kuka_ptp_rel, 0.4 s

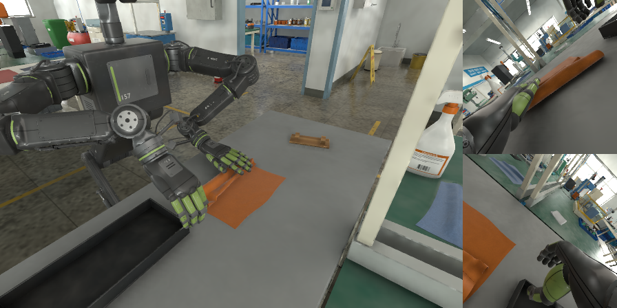R joints 88 47 -89 100 -120 65 -128, 569 -190 889, 0 0 -100, 99 12 0, 54, tips 15 12 124, 21 81 125, 4 81 125, -13 82 122, -28 84 109. L joints 88 17 -129 121 10 -94 129, 457 58 775, 45 2 -89, -89 -4 -45, 28, tips 55 -104 75, 26 -141 100, 4 -153 102, -18 -145 98, -40 -122 85. Torso joints 333. Base. Camera 912 -425 1286, -56 63 -53, 76 66 -1

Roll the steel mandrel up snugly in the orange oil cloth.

L: PTP_REL {A1 -0.79, A2 -0.03, A3 -0.11, A4 -1.36, A5 -0.66, A6 0.85, A7 -0.12}
L: GRIP(28.3)
L: SET_index({index_x -0.3, index_y -0.1, index_z -0.1})
